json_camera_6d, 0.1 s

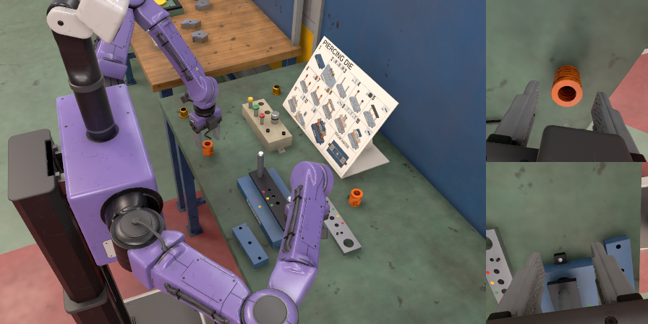R 150 186 1110, 1 70 71, -92 29 -27, 52. L -120 -75 1494, 1 70 71, -78 45 -43, 60. Base. Camera 1077, -1 -70 -71
{"right": {"position": [0.150, 0.186, 1.110], "rotation": [0.398, 0.653, -0.645, -0.918, 0.288, -0.275], "gripper": 0.052}, "left": {"position": [-0.120, -0.075, 1.494], "rotation": [0.620, 0.558, -0.551, -0.785, 0.446, -0.431], "gripper": 0.060}, "base": [0.000, 0.000, 0.000]}

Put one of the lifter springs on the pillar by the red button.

{"right": {"position": [0.151, 0.186, 1.110], "rotation": [0.397, 0.653, -0.645, -0.918, 0.287, -0.275], "gripper": 0.052}, "left": {"position": [-0.120, -0.060, 1.510], "rotation": [0.620, 0.557, -0.553, -0.785, 0.446, -0.430], "gripper": 0.060}, "base": [0.000, 0.000, 0.000]}
